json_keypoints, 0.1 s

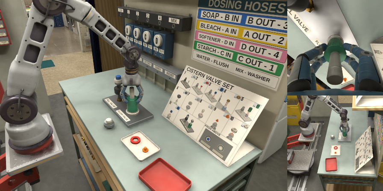R 777 -55 104, 0 0 -100, 85 -52 0, 39, tips 19 -27 146, 18 28 146, -18 28 146, -18 -28 146. Camera 350 -830 621, 47 73 -49, 84 -54 0
{"arm": {"points": [777.2, -54.7, 223.6, 751.6, -39.7, 103.6, 801.9, -70.3, 103.5], "thumb": [18.8, -27.3, 146.2], "index": [18.4, 27.5, 146.3], "middle": [-18.4, 27.7, 146.1], "ring": [-18.4, -27.7, 146.0]}}

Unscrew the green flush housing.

{"arm": {"points": [777.4, -53.8, 224.6, 755.2, -54.3, 104.7, 799.3, -54.1, 104.6], "thumb": [18.4, -14.6, 142.6], "index": [18.4, 6.3, 139.9], "middle": [-18.4, 8.1, 140.6], "ring": [-18.4, -8.1, 140.4]}}
